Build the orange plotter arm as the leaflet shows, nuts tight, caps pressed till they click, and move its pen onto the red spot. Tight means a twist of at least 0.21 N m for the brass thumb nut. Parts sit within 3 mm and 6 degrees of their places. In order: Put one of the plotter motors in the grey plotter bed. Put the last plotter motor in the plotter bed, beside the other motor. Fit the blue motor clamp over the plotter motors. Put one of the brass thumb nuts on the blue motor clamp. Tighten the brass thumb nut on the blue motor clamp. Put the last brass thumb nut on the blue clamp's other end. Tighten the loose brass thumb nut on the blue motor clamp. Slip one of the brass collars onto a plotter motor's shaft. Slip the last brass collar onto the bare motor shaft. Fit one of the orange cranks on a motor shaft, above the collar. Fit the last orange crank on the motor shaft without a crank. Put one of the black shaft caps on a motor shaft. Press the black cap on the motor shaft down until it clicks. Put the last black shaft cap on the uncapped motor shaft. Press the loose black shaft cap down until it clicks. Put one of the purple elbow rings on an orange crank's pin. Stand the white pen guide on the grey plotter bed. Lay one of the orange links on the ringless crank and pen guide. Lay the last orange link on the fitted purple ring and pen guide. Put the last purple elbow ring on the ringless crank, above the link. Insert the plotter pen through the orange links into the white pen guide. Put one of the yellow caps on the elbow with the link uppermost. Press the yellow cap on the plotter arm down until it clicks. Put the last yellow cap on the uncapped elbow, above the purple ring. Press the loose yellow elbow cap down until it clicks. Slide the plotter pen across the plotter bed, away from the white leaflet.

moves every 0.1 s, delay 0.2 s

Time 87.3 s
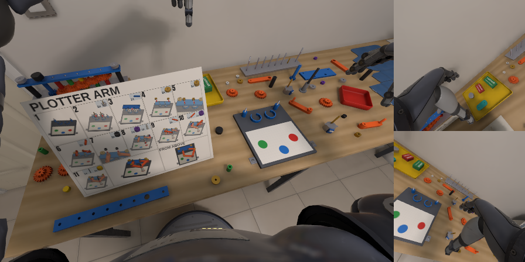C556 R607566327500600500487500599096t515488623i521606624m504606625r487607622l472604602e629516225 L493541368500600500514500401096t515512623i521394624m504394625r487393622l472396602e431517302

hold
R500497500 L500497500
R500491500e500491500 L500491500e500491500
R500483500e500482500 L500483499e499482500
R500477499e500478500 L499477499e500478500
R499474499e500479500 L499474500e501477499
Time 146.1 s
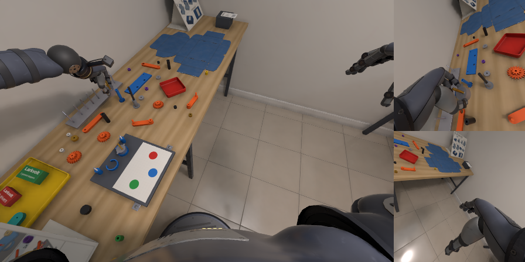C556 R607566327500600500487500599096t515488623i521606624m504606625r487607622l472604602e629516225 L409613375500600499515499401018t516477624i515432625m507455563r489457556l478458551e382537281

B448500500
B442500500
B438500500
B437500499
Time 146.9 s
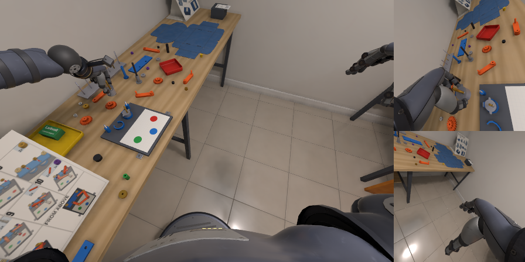C556 R607566327500600500487500599096t515488623i521606624m504606625r487607622l472604602e628517229 L409612376500600500515500401018t516477624i515432625m507455563r489457556l478458551e382537285

B467500500
B478500500
B490500500
hold
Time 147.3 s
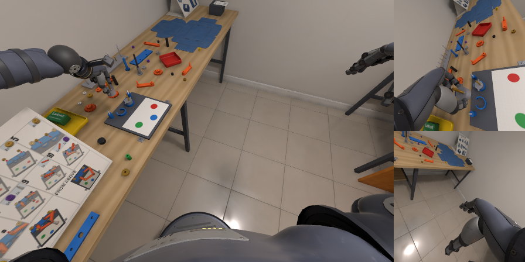C556 R607566328500600501487499599096t515488623i521606624m504606625r487607622l472604602e628517228 L409611376500600500515500401018t516477624i515432625m507455563r489457556l478458551e382537284

hold
L500507500 B500500500
L501513496
L502522494
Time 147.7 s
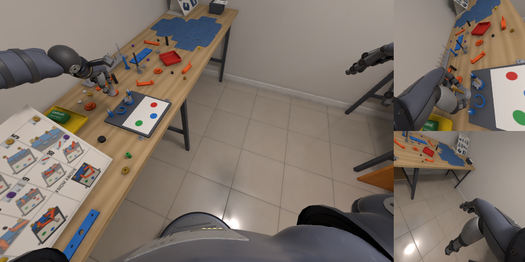C556 R607566327500600500487500599096t515488623i521606624m504606625r487607622l472604602e629517225 L409612376500600500515500401018t516477624i515432625m507455563r489457556l478458551e382537281

L502531495
L501532496
L500525497
L500515498
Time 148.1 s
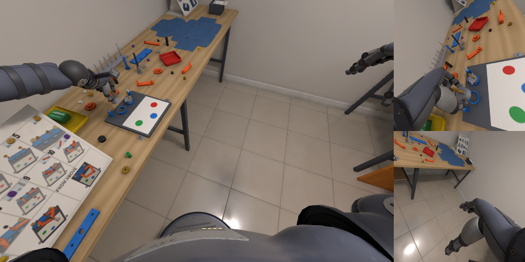C556 R607566327500600500487500599096t515488623i521606624m504606625r487607622l472604602e629517226 L410624374500600500515500401018t516477624i515432625m507455563r489457556l478458551e383542283

L500507498
hold
Lt500485497
hold
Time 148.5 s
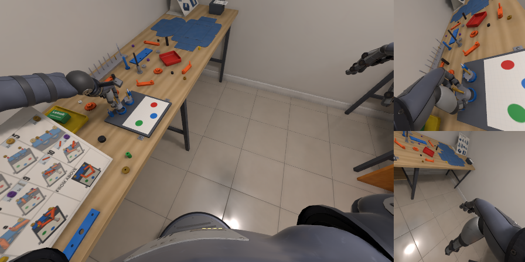C556 R607566327500600500487500599096t515488623i521606624m504606625r487607622l472604602e629517226 L410630373500600500515500401018t516477624i515432625m507455563r489457556l478458551e383546284

hold
hold
hold
L500502501
L500506502
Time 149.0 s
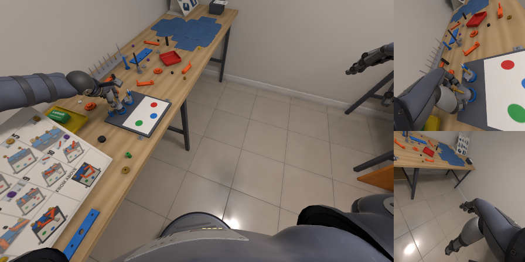C556 R607566327500600500487500599096t515488623i521606624m504606625r487607622l472604602e629517225 L410630373500600500515500401018t515477624i515432625m507455563r489457556l478458551e383546283

L500509503
L500511503
L500510501
L500507500
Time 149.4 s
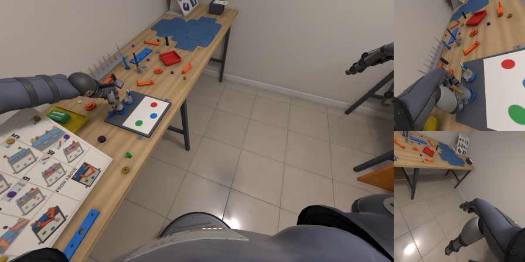C556 R607566327500600500487500599096t515488623i521606624m504606625r487607622l472604602e629517225 L410632374500600500515500401018t515477624i515432625m507455563r489457556l478458551e384547284

L500504500
L500502500
hold
L500500499
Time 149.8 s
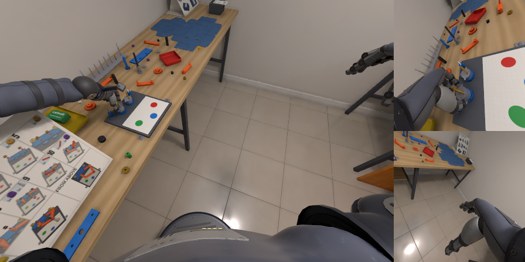C556 R607566327500600500487500599096t515488623i521606624m504606625r487607622l472604602e629517225 L410636375500600500515500401018t515477624i515432625m507455563r489457556l478458551e385549285

L500501499
hold
L501500501
hold
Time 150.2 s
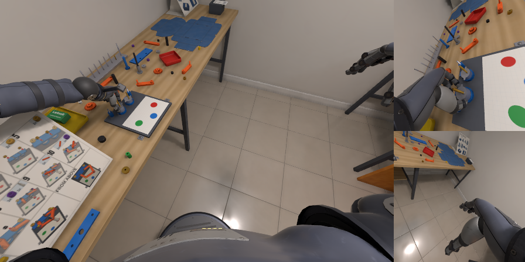C556 R607566327500600500487500599096t515488623i521606624m504606625r487607622l472604602e629517225 L410636375500600500515500401018t515477624i515432625m507455563r489457556l478458551e385549285

L499500500
hold
L499500499
hold
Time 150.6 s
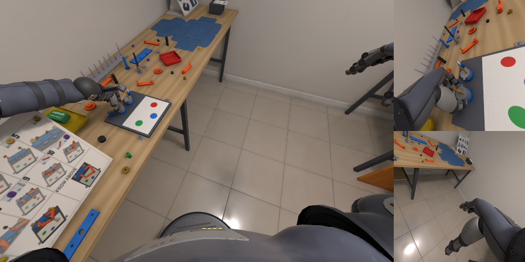C556 R607566327500600500487500599096t515488623i521606624m504606625r487607622l472604602e629517225 L410636375500600500515500401018t515477624i515432625m507455563r489457556l478458551e385550285

L500501499
L501501500
hold
hold
Lt502485496
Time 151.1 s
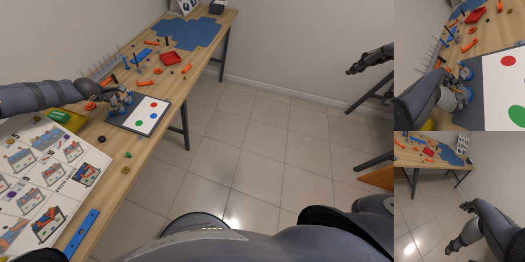C556 R607566327500600500487500599096t515488623i521606624m504606625r487607622l472604602e629517225 L410637375500600500515500401018t515477624i515432625m507455563r489457556l478458551e385550285

hold
L500500500
L500502500
L500504500
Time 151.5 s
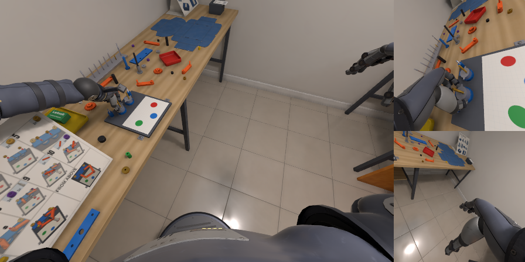C556 R607566327500600500487500599096t515488623i521606624m504606625r487607622l472604602e629517225 L410637375500600500515500401018t516477624i515432625m507455563r489457556l478458551e385550285

L500503500
L500502500
hold
hold
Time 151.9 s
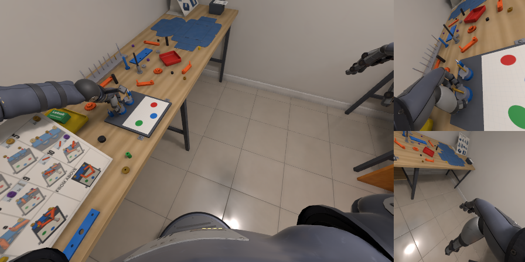C556 R607566327500600500487500599096t515488623i521606624m504606625r487607622l472604602e629517225 L410638375500600500515500401018t516477624i515432625m507455563r489457556l478458551e385551286

hold
L500500500t501493499i501507499
Lt500499500i500501500
Lt500502500i500499500
Lt500503500i500497500
Lt500503500i500496500
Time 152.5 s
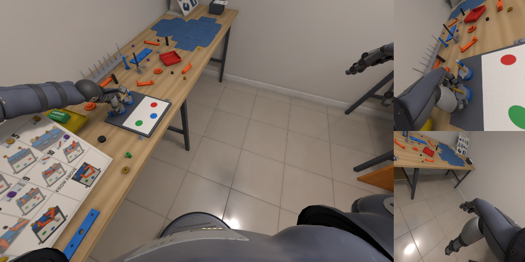C556 R607566327500600500487500599096t515488623i521606624m504606625r487607622l472604602e629517225 L410639375500600500515500401019t516477624i515432626m507455563r489457556l478458551e385551286

Lt500505500i500493500m500501503r500501502l500501501
Lt499503500m500500506r500500504l501503503
Lt499502500m500501507r500501504l501502506
Lm500500506r501503504l501501504
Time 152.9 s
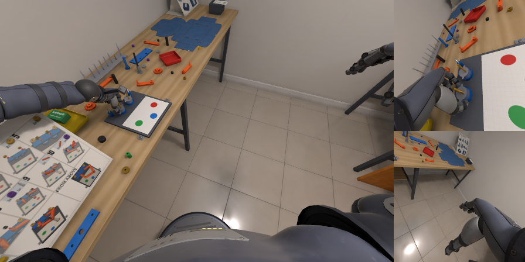C556 R607566327500600500487500599096t515488623i521606624m504606625r487607622l472604602e629517225 L410638375500600500515500401026t516482624i515425626m507456565r490458557l478458551e385551286

Lm499500505r501502504l500500502
L500499500r500501505l500500502
L500497500m500500502
L500492499
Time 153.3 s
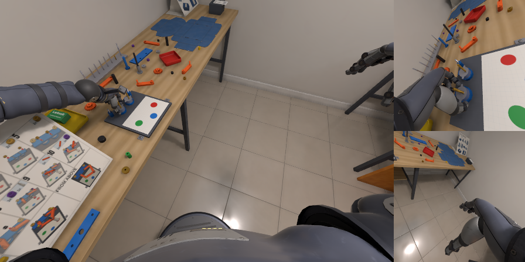C556 R607566327500600500487500599096t515488623i521606624m504606625r487607622l472604602e629517225 L410638375500600500515500401028t515483624i515423626m506456573r490460562l478460556e385551286

L500486499r500500501l500500502
L500480500
L500476500l501500501e498483497
L500475500e498483497
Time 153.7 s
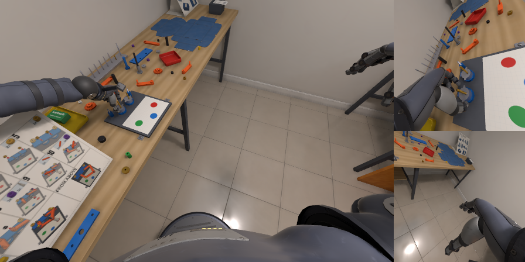C556 R607566327500600500487500599096t515488623i521606624m504606625r487607622l472604602e629517225 L410634375500600500515500401028t515483624i515423626m506456574r490460566l478460558e384549285

L500475500l501501501
L500479500
L500486500
L500492500
